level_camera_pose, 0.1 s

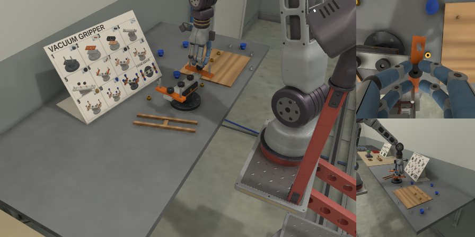R 85 612 1061, 0 100 1, 48 -1 88, 9, tips 18 -12 146, 18 12 146, -18 13 146, -18 -13 146. Base. Camera 750, 0 65 76, 100 0 0
R521653515500600501548499588009t500500500i500500500m500500500r500500500 B500500500

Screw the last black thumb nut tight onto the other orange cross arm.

R521653515500600501499499600009m500499500
